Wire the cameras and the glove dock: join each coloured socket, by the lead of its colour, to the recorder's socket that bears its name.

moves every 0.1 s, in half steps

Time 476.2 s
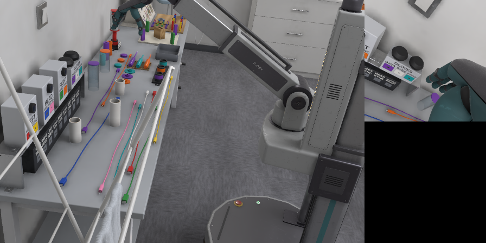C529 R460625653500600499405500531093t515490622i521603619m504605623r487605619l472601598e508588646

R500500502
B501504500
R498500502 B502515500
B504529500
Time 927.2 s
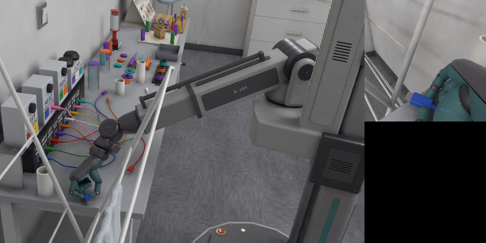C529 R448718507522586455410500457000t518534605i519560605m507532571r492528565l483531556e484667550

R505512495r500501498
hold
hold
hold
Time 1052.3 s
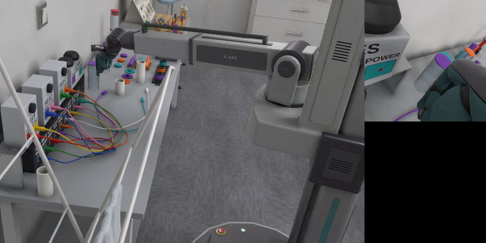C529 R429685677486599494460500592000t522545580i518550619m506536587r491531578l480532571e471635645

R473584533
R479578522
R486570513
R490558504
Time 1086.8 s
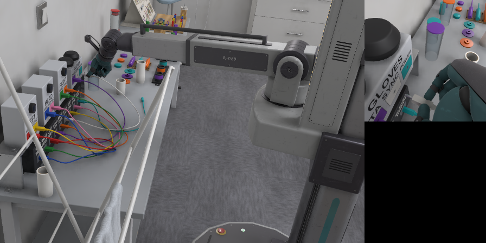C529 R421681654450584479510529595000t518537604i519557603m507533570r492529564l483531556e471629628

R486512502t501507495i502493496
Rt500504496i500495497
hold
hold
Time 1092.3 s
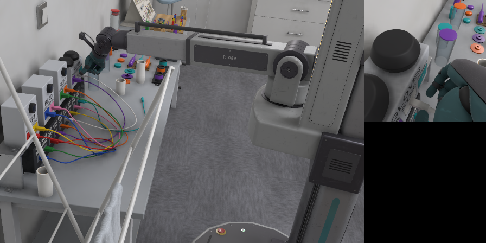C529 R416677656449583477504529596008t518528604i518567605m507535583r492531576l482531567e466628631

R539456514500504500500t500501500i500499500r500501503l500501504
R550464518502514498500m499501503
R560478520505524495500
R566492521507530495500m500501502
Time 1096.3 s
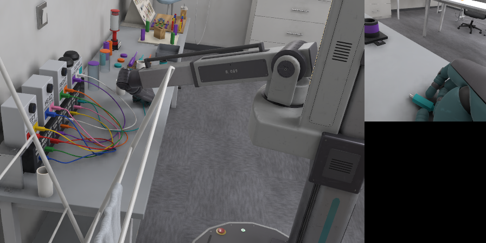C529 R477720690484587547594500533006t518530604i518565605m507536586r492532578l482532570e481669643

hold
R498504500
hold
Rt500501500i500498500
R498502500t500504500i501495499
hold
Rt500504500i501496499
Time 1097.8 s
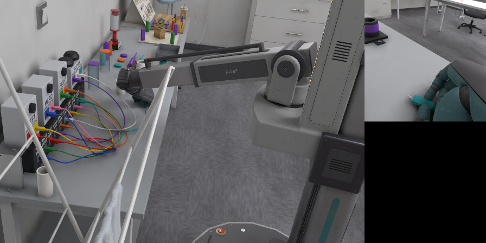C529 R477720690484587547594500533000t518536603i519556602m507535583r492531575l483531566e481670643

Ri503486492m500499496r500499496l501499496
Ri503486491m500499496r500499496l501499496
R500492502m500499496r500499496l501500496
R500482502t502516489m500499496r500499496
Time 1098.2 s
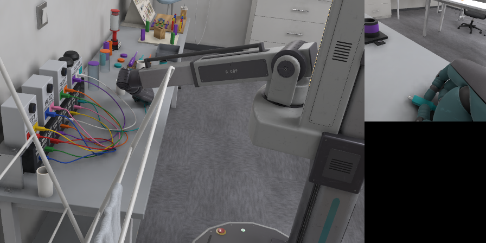C529 R477719690484587547594500533000t518537604i519557603m507533577r492529570l484530561e481669643

R498476502m500499496r500499496l500500498
R498478500m500499496r500499496l500500498
R500486500
Rm500500497r500500496l500501499
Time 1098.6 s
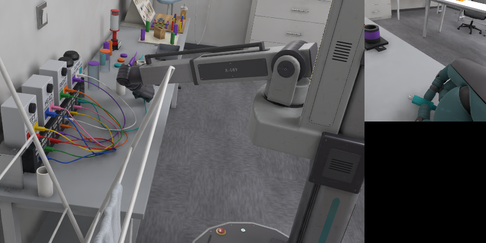C529 R477715690484587547594500533000t518537604i519557603m507532573r492528566l484530557e481665643

hold
hold
R498482500500498500500
R496460499
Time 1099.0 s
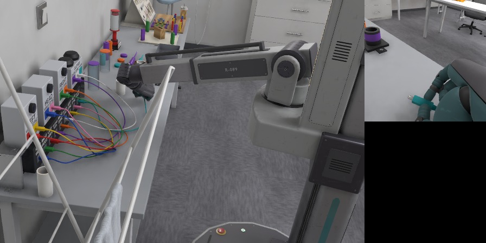C529 R477714690483587547594500533000t518537604i519557603m507532571r492528565l483531556e481664643

R491438493500490500500
R482424489500482500500
R473420484500472500500
R464422480500466500500
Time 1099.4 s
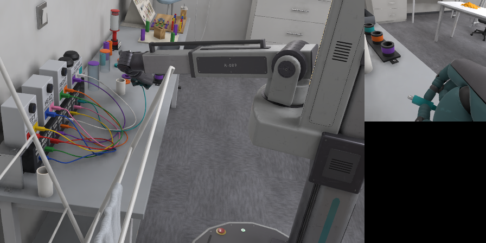C529 R472696687476587544588500548000t518537604i519557603m507532571r492528565l483531556e483651639

R460432476500464500500
R457444475500462500500
R457454475502462500500
R457458475502464502500
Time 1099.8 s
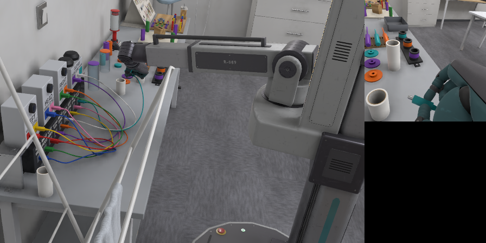C529 R464686682467587537574500567000t518537604i519557603m507532571r492528565l483531556e485640632

R455458473500464502500
R455458473498462500500
R455462475496462501500
R456468477494464503500
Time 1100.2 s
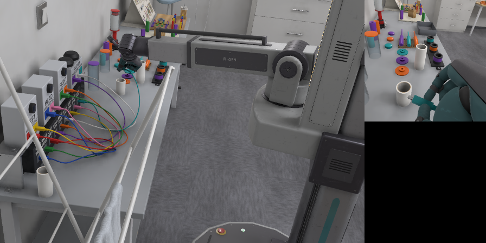C529 R453676675457587524550501587000t518537604i519557603m507532571r492528565l483531556e486632628

R456472479490464504500
R456480481487466504500
R457486483483468505500
R457490485479470506500
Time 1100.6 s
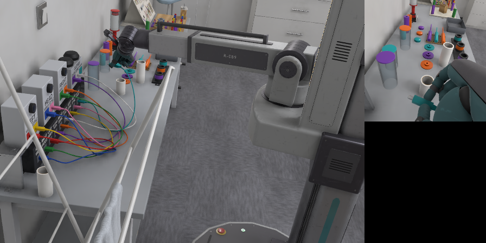C529 R443672670451587503528512595000t518537604i519557603m507532571r492528565l483531556e486626629

R455494487477470506500
R453498488477470506500
R448510490481476505500
R444522495487482504500
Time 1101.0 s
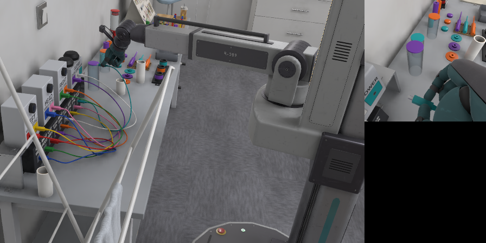C529 R433673666449584481508526596000t518537604i519557603m507532571r492528565l483531556e482623636

R443534499490490504500
R446538503494496501500
R452536504
R462532504
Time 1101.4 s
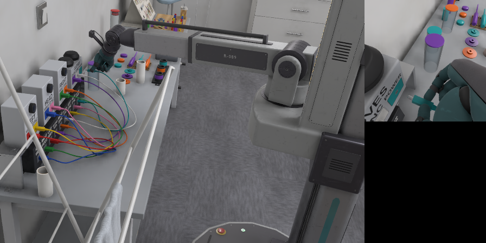C529 R422680666450583477505530595000t518537604i519557603m507532571r492528565l483531556e472629640

R480520503
hold
hold
hold
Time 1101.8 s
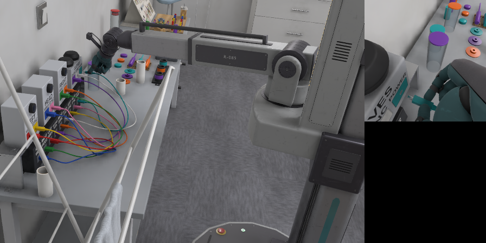C529 R420682667449583477505530595000t518537604i519557603m507532571r492528565l483531556e470631640

R490496504500498500500
R485494505500498502500
R485496505
R490498502
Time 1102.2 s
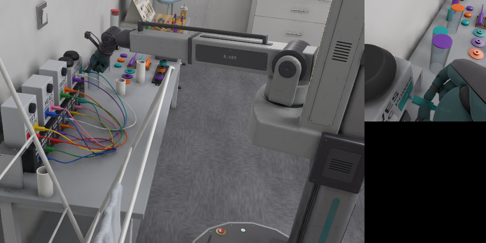C529 R418681667449583477504529595000t518537604i519557603m507532571r492528565l483531556e468631641

R490498502t503516488i503486491m500501499
R492500501
R494500501
hold
hold
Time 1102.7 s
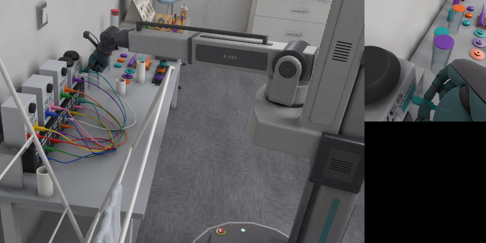C529 R417681667449583477504529596000t518537604i519557603m507533570r492528565l483531556e467631641

hold
R496500501
R494500501500502502500
R490500500
R488502500
hold
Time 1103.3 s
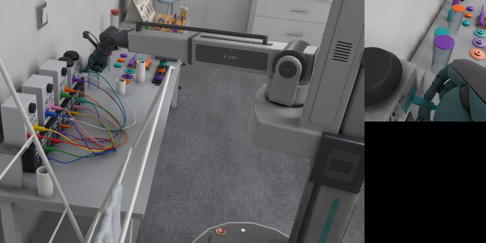C529 R416681667448582477505529596000t517537604i519557604m507533570r492528565l483531556e466631641

hold
hold
hold
R488500500500500500500t504520484i504482487
R484500501t504521483i504481486
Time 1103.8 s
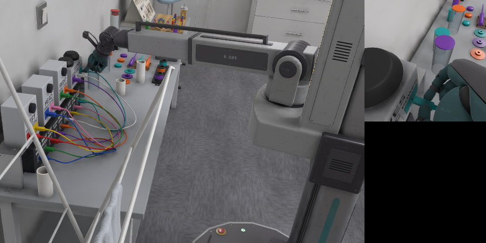C529 R415681667448582477505529596000t517537604i519557604m507533570r492528565l483531556e466631641

R482502501t504522482
R484502501
hold
hold
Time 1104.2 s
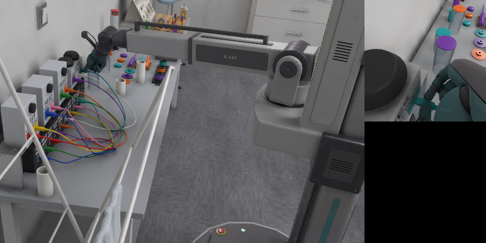C529 R415681667448582478505529596000t516538604i519557604m507533570r492528565l483531556e465631641

Rt504521484i505480483
R486502500
R482502499
hold
hold
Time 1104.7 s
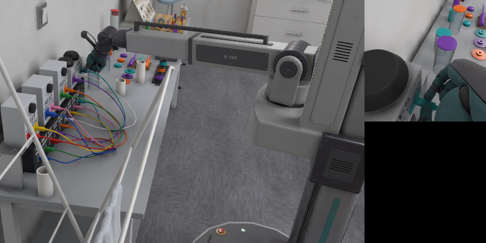C529 R414681667448582478505529596000t515538604i519557604m507533570r492528565l483531556e464631641

hold
R490502500t503511493i503488492
R494502501t501500500i500499500r500501500
R498502500t500499500i500501500r500500501
R500500500t500499500r500499500
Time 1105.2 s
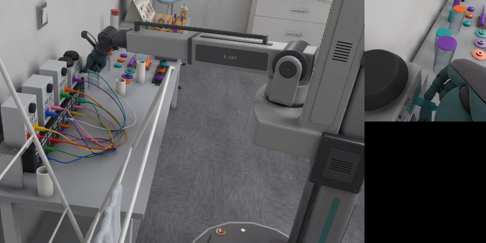C529 R414681667448582478505529596000t515537604i519559604m507533570r492529565l483531557e465631641

R511486502t500499499i500501500r500500499
R521470507t500499499i500501500r500500499
R534458509500498500500t500495500i499505501m500500502r500500501l500500501
R540456508502494500500t501494502i499506501m500500506r499500503l500499505
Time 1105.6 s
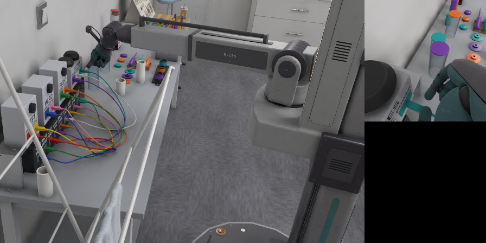C529 R418675668448582477504529596000t515535603i519561604m507533570r493528565l483531557e469626642

R539464502508484497500t502495501m500500509r499502506l499500509
R535476492512474496500m500501507r499502507l499500506
R532488486512470496500m500501504l500500504
R530492483513468494500m500501503r500501503l501500505
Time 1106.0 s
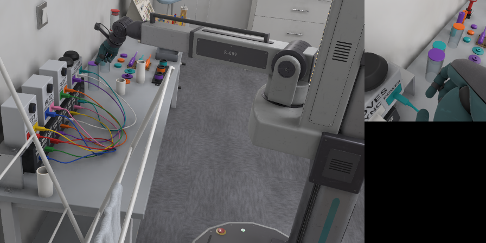C529 R427670667454585475489522597004t517530604i518566605m507533579r492530573l482531564e478622641

R526494484513466494500m499501503r500501503
R526496484513466496500m499501503r500501503
R526496484513466496500m500501503r500501502l500501502
R525496482513466494500m500501503r500500502
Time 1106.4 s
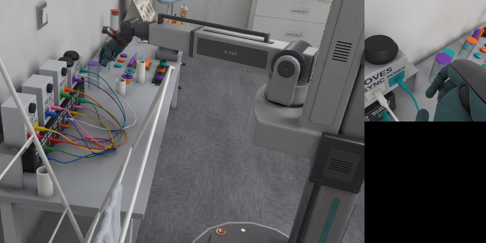C529 R433668662465590474463512592005t517530604i518566605m507534583r492532577l483531568e486621639

R527496481513468494500m500501503l500501502
R527494481512468496500m500501503
R525494482512466496500m500501503
R526496484513466494500m500501502l500501501
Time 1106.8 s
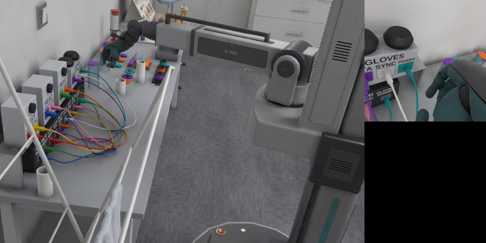C529 R440667658474594475442505581006t517530604i518566605m507535586r492531579l482531570e493620638

R526496484513466494500
R527496481513466496500
R527496481513466496500
R527496481513468494500
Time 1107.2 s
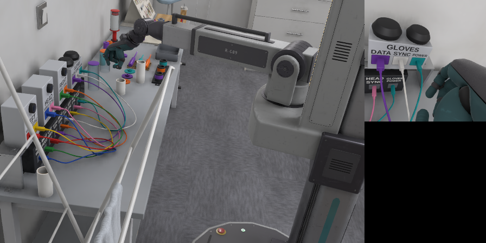C529 R446667654484597481424500564006t517530604i518566605m507536587r492531579l482532570e499619637

R525496482513468494500
R525496482511466494500
R527496481511466494500
R527496481513466494500
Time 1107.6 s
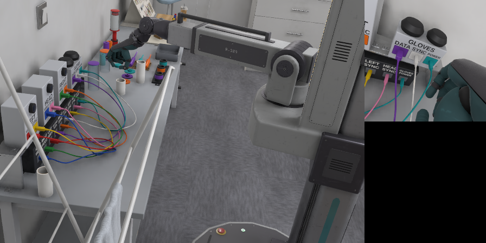C529 R452666650492599487410498544006t517530604i518566605m507536587r492531579l482532570e504617635

R527496479513466496500
R525496480513468496500
R525496482511468494500
R526496484511468494500
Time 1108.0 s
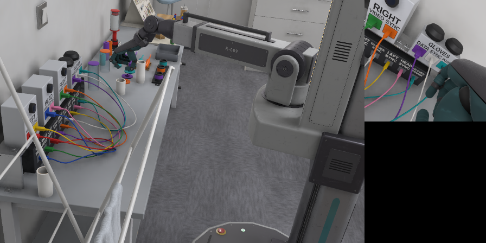C529 R458665646497600496402498521006t517530604i518566605m507536587r492531579l482532570e508616633

R520496487510474496500
R514498489508482497500
R507500495504490497500
hold
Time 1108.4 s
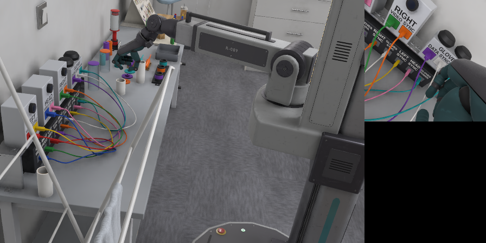C529 R461664644499600500400499509006t517530604i518566605m507536587r492531579l482532570e511615632

hold
hold
R494500479
R490500453
R485500421
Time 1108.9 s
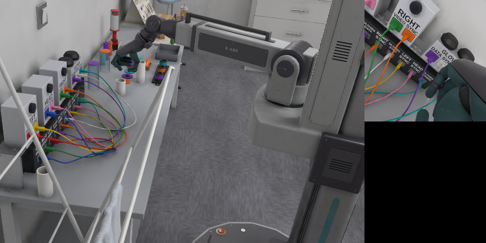C529 R460664639500600500400500509006t517530604i518566605m507536587r492531579l482532570e510614628

R480500402
R478500392
R478500392
R478500392
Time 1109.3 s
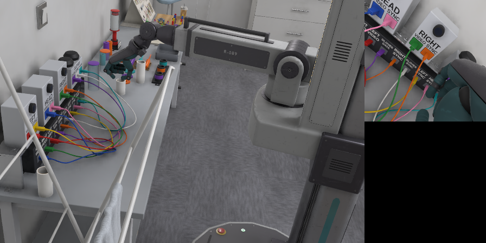C529 R456664620500600501400500509006t517530604i518566605m507536587r492531579l482532570e507614610

R479500396
R484500416
R488500439
R493500469
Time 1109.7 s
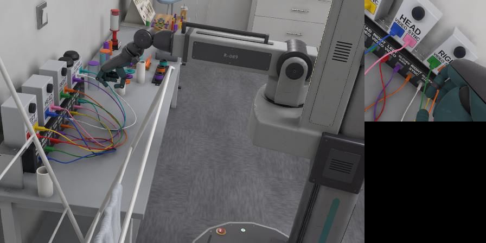C529 R452664599500600501400500509006t517530604i518566605m507536587r492531579l482532570e505614595

hold
hold
hold
hold
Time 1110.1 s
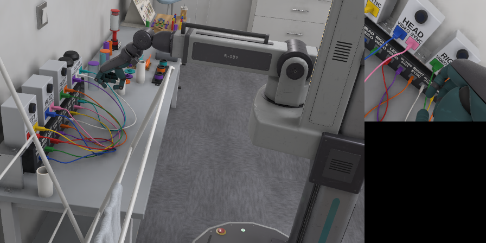C529 R452664597500600500400500509006t517530604i518566605m507536587r492531579l482532570e505614594

hold
Rt501497503i499504505m499502504
Rt501487512i499516513m498512519r499503513l499501505
Rt502474517i499528514m497538534r496521534l496512523
Rt499468514i502529509m497557531r495552542l491538534
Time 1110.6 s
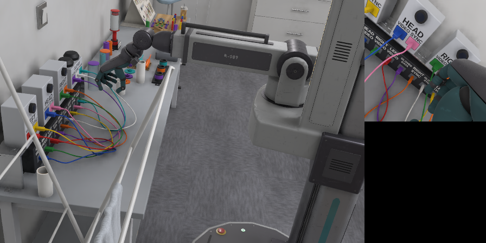C529 R452664597500600500400500509045t519512619i516587620m503558614r489541603l480537585e505614594

Rt497473506i505523501m498550517r495566528l491562523
Rt497484501m501532503r499553508l492553508
Rm501517499r501525498l497533495
Rr502511497l500514495
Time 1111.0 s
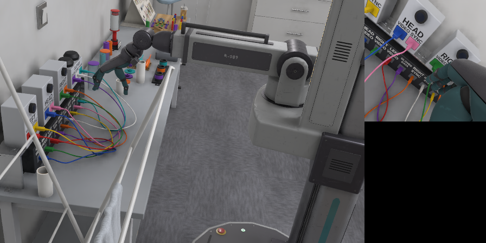C529 R452664597500600500400500509093t515491622i521604619m504602623r487602621l471597601e505614594

R498500500t499501500i500499501m501497500r501503498l501503499
R496500488496506503500t500505500i500495502m500491500r500498499l501497501
R494500475495514505500t500509500i500492502m500488500r500493499l501493503
R491500457491522510500t500511500i500491503m500489500r500490500l500493503
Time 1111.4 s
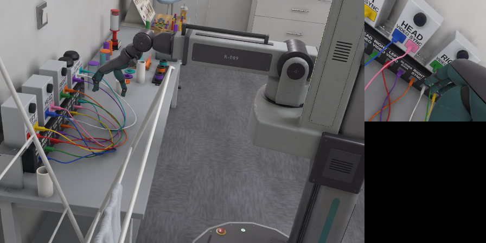C529 R451664594498600498401498514087t515495622i521599620m504595623r488600620l472596601e505615591

R486498443490528512500t500510499i500490502m500494500r500489500l500497502
R484498438488532512500t500510500m500495500r500489500l500497501
R481498436488532512500t500503500i500492501m500496500r500496500l500496502
R483498436488532512500t500502500r500497500l500494502
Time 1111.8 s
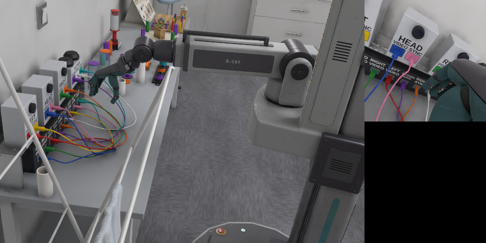C529 R447664579487599491408491538066t515506622i521588623m504587623r488588620l472590604e506617578

R485498436488532512500t500501500r500497500
R487498435488532512500t500502500l500499500
R489498435488532512500i500499500l501500500
R487500435486532513500t500507500i500495501m500497500
